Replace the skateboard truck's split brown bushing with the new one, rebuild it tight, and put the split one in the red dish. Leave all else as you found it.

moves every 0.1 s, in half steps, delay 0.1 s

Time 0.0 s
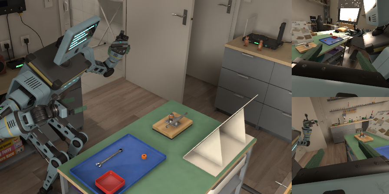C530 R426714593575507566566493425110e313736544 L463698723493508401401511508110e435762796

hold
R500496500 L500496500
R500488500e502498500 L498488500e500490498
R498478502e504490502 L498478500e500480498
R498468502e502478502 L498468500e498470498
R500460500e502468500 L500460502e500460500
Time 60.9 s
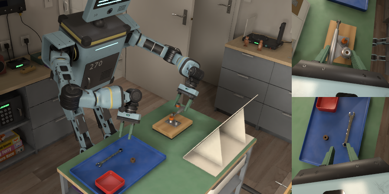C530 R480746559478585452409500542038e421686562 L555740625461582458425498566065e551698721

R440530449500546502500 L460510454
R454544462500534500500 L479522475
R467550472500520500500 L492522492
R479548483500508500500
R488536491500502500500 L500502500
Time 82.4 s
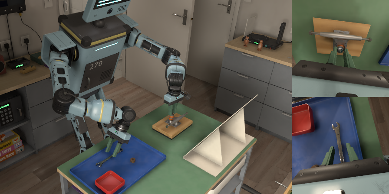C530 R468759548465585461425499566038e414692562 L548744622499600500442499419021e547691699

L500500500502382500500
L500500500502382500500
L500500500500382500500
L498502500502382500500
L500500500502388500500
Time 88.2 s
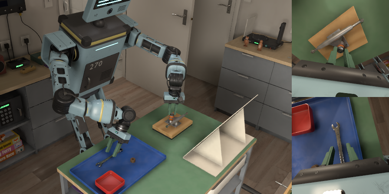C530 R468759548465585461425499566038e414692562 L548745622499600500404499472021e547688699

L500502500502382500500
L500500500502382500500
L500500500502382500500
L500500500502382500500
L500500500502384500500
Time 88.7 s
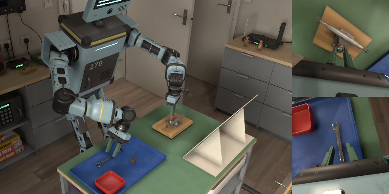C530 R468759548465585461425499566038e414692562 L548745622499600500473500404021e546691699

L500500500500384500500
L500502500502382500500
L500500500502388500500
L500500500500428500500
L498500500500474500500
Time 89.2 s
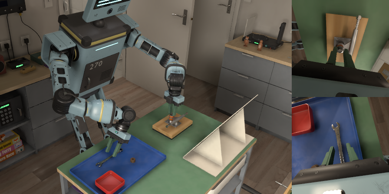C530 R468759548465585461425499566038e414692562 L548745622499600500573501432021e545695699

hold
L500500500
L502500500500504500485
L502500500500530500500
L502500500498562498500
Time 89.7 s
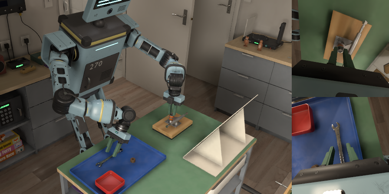C530 R468759548465585461425499566038e414692562 L548745622499600500580501440013e544696699

L502500500498588500500
L502500500500602500500
L502500498500608498500
L502500498498608498500
L502500498498608500500
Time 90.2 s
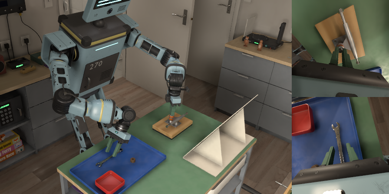C530 R468759548465585461425499566038e414692562 L548745622499600501501501400012e546692699

L502500498498608500500
L502500498498608500500
L502500498498608500500
L502500498498608500500
L502500498496608500500
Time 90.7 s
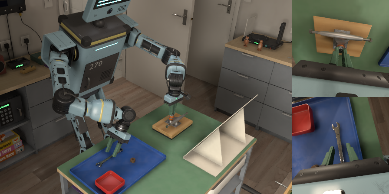C530 R468759548465585461425499566038e414692562 L548745622499600501415500447012e547688699

L502500498496608500500
L502500498498608500500
L502500498498608500500
L502500498498608500500
L502500498498608500500
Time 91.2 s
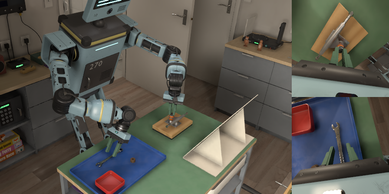C530 R468759548465585461425499566038e414692562 L548745622499600501411499545012e548686699

L502500498498608500500
L502500498498610498500
L500500498498608498500
L500500498498608500500
L500500498498608500500
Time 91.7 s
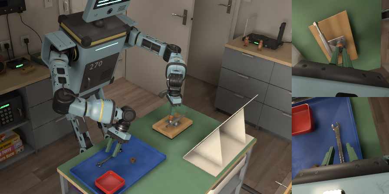C530 R468759548465585461425499566038e414692562 L548745622499600501483499599012e548684699

L502500498498608500500
L502500498498608500500
L502500498498608500500
L500500498498604500500
L500500498498566500500
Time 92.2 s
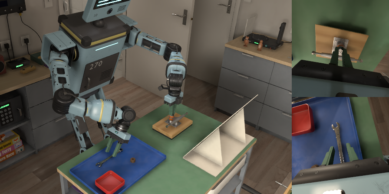C530 R468759548465585461425499566038e414692562 L548745622499600501576500565012e549682698

L500500498498524500500
hold
hold
L502498498500466500510
L502500498500430500509
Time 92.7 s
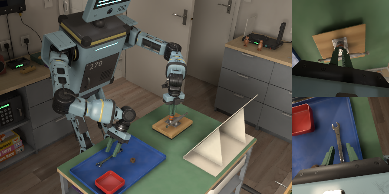C530 R468759548465585461425499566038e414692562 L548745622499600500590500543013e549681698

L500500500500406500500
L498502500500394500500
L500500500500388500500
L500500500502384502500
L500500500502382502500
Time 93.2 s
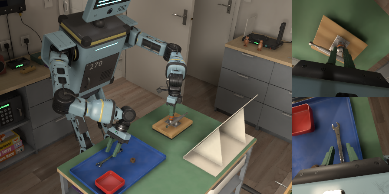C530 R468759548465585461425499566038e414692562 L548745622500600500517500598021e548683699

L498500500500382500500
L498500500500382500500
L500500502502382500500
L502500500502382500500
L500500500500384500500
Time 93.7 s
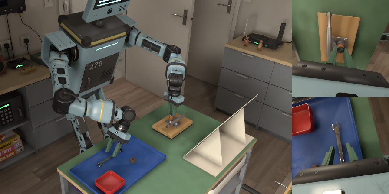C530 R468759548465585461425499566038e414692562 L548745622499600500425499567021e548685699

L500502500500382500500
L500500500502380500500
L500500500502382500500
L500500500502384500500
L500502500502382500500
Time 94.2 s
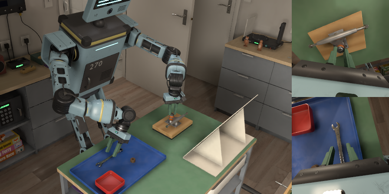C530 R468759548465585461425499566038e414692562 L548745622499600500412499453021e547689699

L500500500500380500500
L500500500500382500500
L500500500502384500500
L500500500502382500500
L500500502502382500500
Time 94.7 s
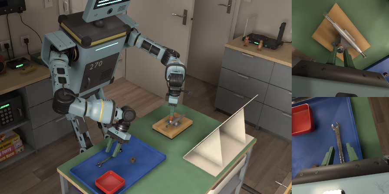C530 R468759548465585461425499566038e414692562 L548745622499600500505500400021e546693699

L500502500502384500500
L500500500502388500500
L500500500500428500500
L500500500500474500500
hold
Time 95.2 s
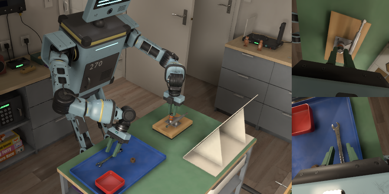C530 R468759548465585461425499566038e414692562 L548745622499600500579501439021e545696699

hold
L500500500500524500485
L500500500500550500500
L500500500498576500500
L500500498498596500500
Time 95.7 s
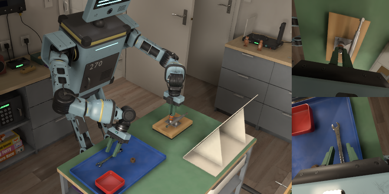C530 R468759548465585461425499566038e414692562 L548745622499600500563501422012e545694699

L500500498498604500500
L500500498498606500500
L500500498498608500500
L500500498498608500500
L500500498498606500500
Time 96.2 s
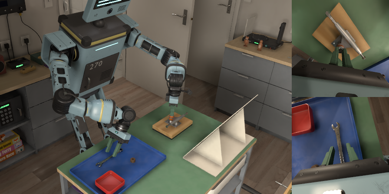C530 R468759548465585461425499566038e414692562 L548745622499600501469500405012e546691699

L500500500498606500500
L500500500498606500500
L500500500498606500500
L500500498498606500500
L500500498498606500500
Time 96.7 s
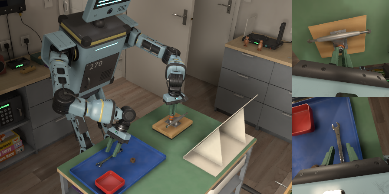C530 R468759548465585461425499566038e414692562 L548745622499600501406500466012e547688699

L502500500498606500500
L502500500498606500500
L502500500498608500500
L502500498498606500500
L502500498498606500500
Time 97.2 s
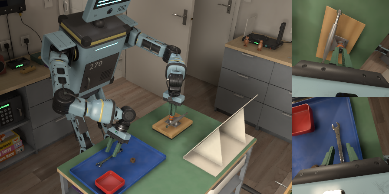C530 R468759548465585461425499566038e414692562 L548745622499600500428499570012e548685699

L502500498498606500500
L502500498498606500500
L502500498498608498500
L502500498498606498500
L502500498498606500500
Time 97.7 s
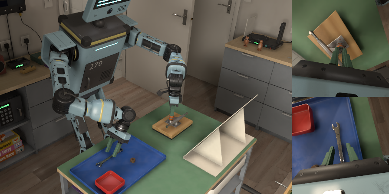C530 R468759548465585461425499566038e414692562 L548746622499600500521500598012e549683699

L502500498498608500500
L500500500500464500500
hold
hold
hold
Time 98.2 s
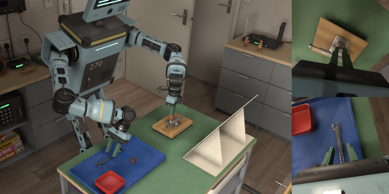C530 R468759548465585461425499566038e414692562 L548746622499600500534500594013e549683699

hold
R502502500
R504504500
R506508502
R506510502
R504510500
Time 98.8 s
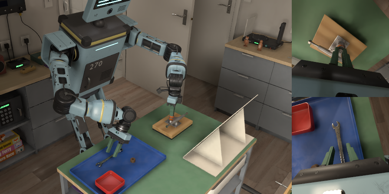C530 R469761548465585461425499566038e415693562 L548746622499600500534500594012e549683699

R502510500
R500512500
R500512500
R500512500
R500500500 L500500500500500500500
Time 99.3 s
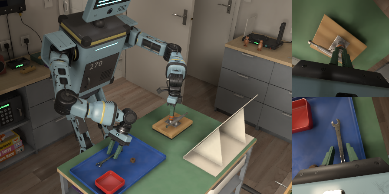C530 R469763548465585460425500566037e416694563 L548746622499600500534500594012e549683699

hold
hold
hold
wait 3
R500498500
hold
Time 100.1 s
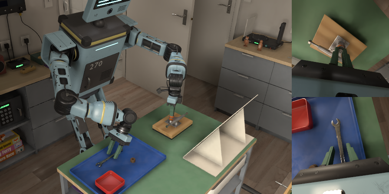C530 R469763548465585461425499566038e416694563 L548746622499600500534500594012e549683699

hold
hold
R500500500500500500462 L500500500500500500528
hold
hold
hold
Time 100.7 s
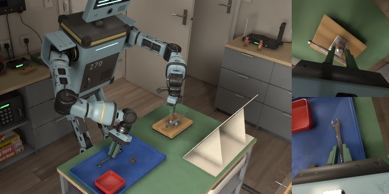C530 R469762548465585461425499566013e416694563 L548746622499600500533500594040e549683699

hold
hold
R500492500 L500490502500494502500
R498480500 L500474504498486504500
R504460504498494500500 L506470510490468510500
R511440513498480500500 L509482522481444523500
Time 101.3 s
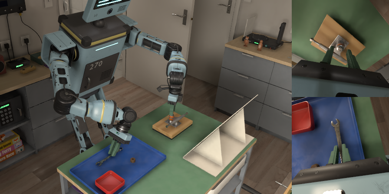C530 R469760548465585460425500566012e415693562 L548742623497600498526503597040e549682700

R523442521500462500500 L513492533478430537500
R535464532500442500500 L514494537478426543500
R542482538500432502500 L512498535482426547500
R544486538500430502500 L513504533488428551500
R544488540500428500500e496480494 L513516527494436550500
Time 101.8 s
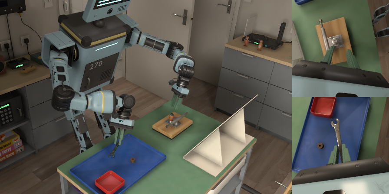C530 R479748557491585447401499516012e414687560 L551740632469589467449514585040e554690726

R544488542500428500500e492478494 L509528518500444542500
R544486544500428500500e492482494 L504538510505462528500
R544486544502428500500e490484494 L502546504503484512500
R542490546502430500500e490484494 L500550502
R544486548500428500500e490482496 L500544500498500500500
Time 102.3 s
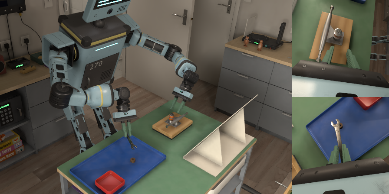C530 R492745569527585454414499450012e412681558 L553751635461582458425499566040e552697732

R544488550500428500500e490484496 L500534500
R544486550502428500500e492482496 L500516500
R540486552502428500500e494482496
R540486552502428500500e500480498 L500500500
R538488552502428500500e506480498
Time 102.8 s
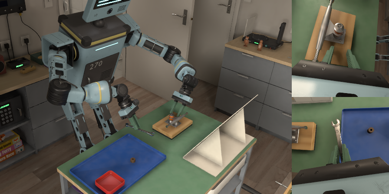C530 R503741584550585481466499406012e411676557 L553755635461582457425499566040e551699732

R538488554502428498500e514478501
R540490554502428498500e526480505
R541490556500432500500e540480510
R543498556500442500500e551490514
R546508552500456500500
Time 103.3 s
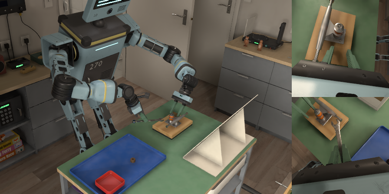C530 R513739597552585513524500403012e417672558 L553755635462582457425500566040e551699732

R542514544500472500500
R538516536
R527514523500496500500
R512506511
hold
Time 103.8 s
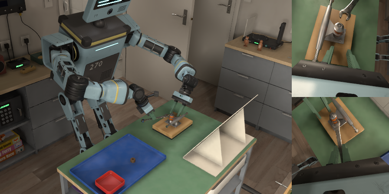C530 R523742607548585522542500409012e430674564 L553755635461582457425499566040e551699732

hold
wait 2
L500502500
L498512500502500498500
L496524502502498498500
L496524502
